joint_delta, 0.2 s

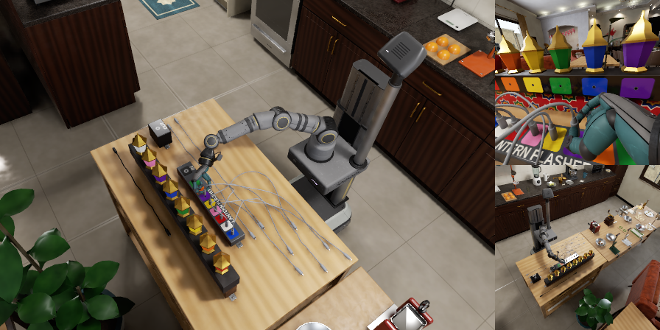R joints 28 59 24 47 39 49 -17, 702 -33 73, 9 75 -65, 99 -11 0, 3, tips 15 27 91, 16 49 92, 5 38 54. Torso joints 415. Base. Camera 1118 746 1444, -38 -47 -80, -82 57 5

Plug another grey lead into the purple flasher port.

R502509504498506505504497t500504498i501496498m500500500 B500500500
